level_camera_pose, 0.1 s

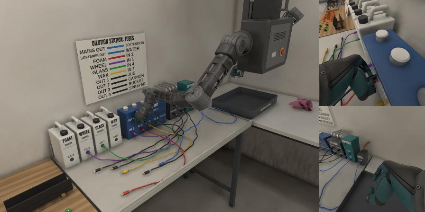R 591 535 1777, -14 89 -44, -74 20 64, 11, tips 17 29 106, 18 65 108, 7 43 74, -10 40 66. L -140 683 1371, -1 87 50, 71 -34 62, 1, tips 16 -35 105, 18 -57 108, 7 -45 62, -10 -44 56. Base. Camera 789, -1 39 92, 100 3 0
R648634694486589456426520564011t500500500i500500500m500500500r500500500 L465671593499587550571466562001t500500500i500500500m500500500r500500500 B500500500

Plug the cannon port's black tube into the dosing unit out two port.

R647634695485589456426520564011 L464670593498586551572466561000t501494497i501507497r499501499
